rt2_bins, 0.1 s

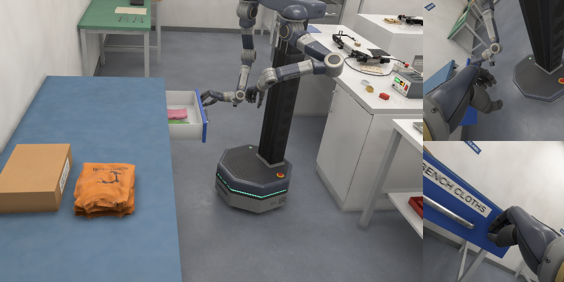R 380 -130 705, 73 -26 -63, 60 -21 78, 3, tips 15 38 125, 21 56 125, 4 55 125, -13 57 122, -27 58 110. L 244 227 852, -1 -4 -100, 12 99 -4, 44, tips 15 -17 124, 21 -76 125, 4 -76 126, -13 -77 122, -27 -79 109. Base. Camera 1381 1735 1727, -43 -74 -52, -88 46 7

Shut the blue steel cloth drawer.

0 133 126 128 128 128 128 241 128 128 128 128 128 128 128 128 128 128 128 128 128 128 128 128 128 128 128 128 128 138 128 128 128 128 128 128 128 128 128 128 128 128 128 128 128 128 128 128
